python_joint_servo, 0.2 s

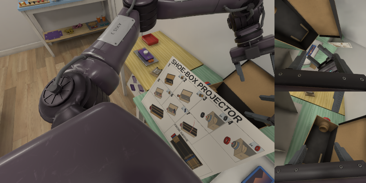R joints 91 42 -86 95 -54 11 -135, 582 -29 959, 25 62 -75, 93 7 37, 76. L joints 105 32 -99 68 -55 45 -12, 626 45 1037, 3 -73 -68, 38 -62 68, 75. Torso joints 645. Base. Head 54 54. Camera 100 61 1346, 34 48 -81, 81 -59 0
right.servo_j([1.585, 0.735, -1.495, 1.654, -0.939, 0.187, -2.352])
right.gripper.move(0.076)
left.servo_j([1.839, 0.551, -1.721, 1.192, -0.963, 0.790, -0.203])
left.gripper.move(0.075)
torso.move(0.645)
base.move(0.000, 0.000, 0.000)
head.move(0.944, 0.942)

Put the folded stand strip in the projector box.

base.move(-0.006, -0.057, -0.011)
head.move(0.942, 0.941)
